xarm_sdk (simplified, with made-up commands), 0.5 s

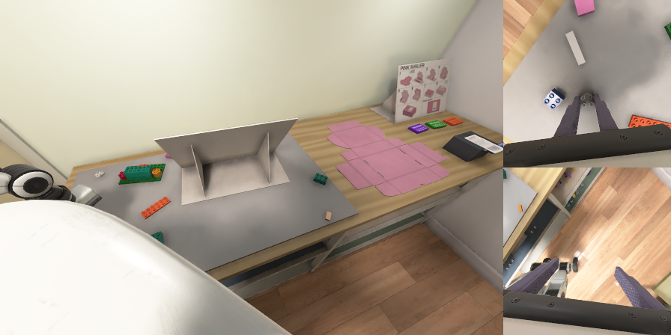R 331 -361 306, 0 0 -100, -17 -99 0, 128. L 112 562 22, 0 0 -100, 99 17 0, 31. Base. Head 30 46. Camera 140 40 562, 60 35 -72, 50 -87 0
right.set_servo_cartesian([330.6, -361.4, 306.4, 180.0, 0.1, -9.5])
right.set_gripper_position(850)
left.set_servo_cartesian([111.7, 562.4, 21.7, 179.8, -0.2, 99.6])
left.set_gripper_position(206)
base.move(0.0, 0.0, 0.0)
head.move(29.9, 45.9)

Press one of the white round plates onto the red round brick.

right.set_servo_cartesian([330.4, -361.6, 306.4, 180.0, 0.1, -9.5])
left.set_servo_cartesian([112.6, 562.9, 41.7, 179.9, -0.2, 99.6])
left.set_gripper_position(0)
head.move(29.8, 45.9)
